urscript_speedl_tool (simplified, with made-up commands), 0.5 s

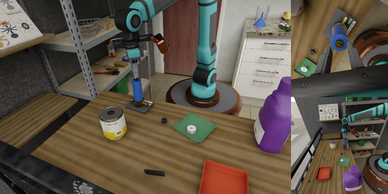R -77 355 710, 0 100 0, -22 0 98, 32. Camera 542, -5 57 82, 100 9 0

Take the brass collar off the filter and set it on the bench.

speedl(in_tool([0.001, 0.000, 0.033, 0.00, 0.00, 0.00]), a=5)
rq_move(181)
